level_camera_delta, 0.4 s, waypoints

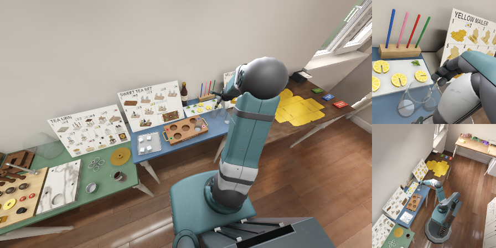R 223 607 644, -20 97 10, 46 1 89, 74, tips 15 3 125, 21 91 126, 4 92 125. Base. Head -13 53. Camera 798, 0 80 61, 100 0 0

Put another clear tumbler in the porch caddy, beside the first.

R580529558503517503501t500500500i500500500m500500500 B500500500
